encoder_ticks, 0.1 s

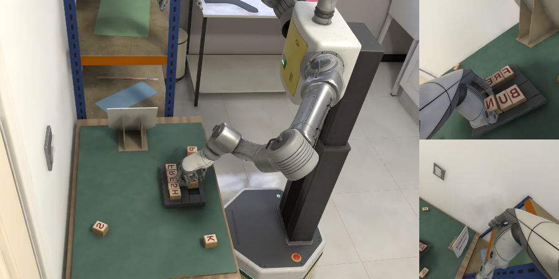R joints 113 45 -58 92 -96 103 -109, 537 3 567, 0 0 -100, 100 0 0, 104, tips 9 -10 133, 25 112 135, 7 113 135, -11 113 131. L joints 64 77 -110 134 14 -57 112, 486 292 63, -10 -6 -99, -99 -12 11, 33, tips 14 -25 134, 26 -74 135, 7 -75 136, -11 -47 60. Torso joints 824. Base. Camera 665 1360 1223, -15 -73 -66, -99 11 10
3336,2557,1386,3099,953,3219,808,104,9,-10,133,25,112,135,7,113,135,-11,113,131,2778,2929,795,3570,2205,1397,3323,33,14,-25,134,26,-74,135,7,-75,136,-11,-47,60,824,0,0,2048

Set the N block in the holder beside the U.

3336,2557,1386,3099,953,3219,808,104,9,-10,133,25,112,135,7,113,135,-11,113,131,2751,2924,802,3567,2146,1381,3347,18,15,-39,130,25,-67,134,7,-67,133,-11,-47,60,824,0,0,2048
